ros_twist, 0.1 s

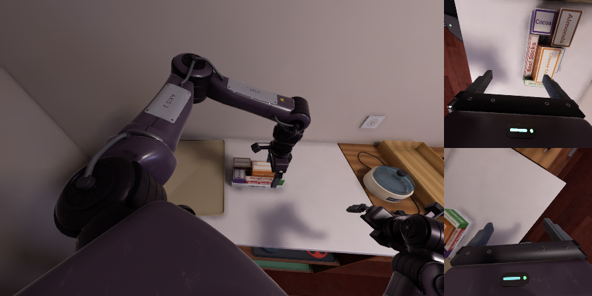R 556 -126 198, 43 12 -90, -7 -98 -17, 110. L 509 200 186, 0 0 -100, 72 69 0, 110. Base. Head 47 47. Camera 110 59 733, 46 50 -73, 73 -68 0

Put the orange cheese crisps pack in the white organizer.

finished: true
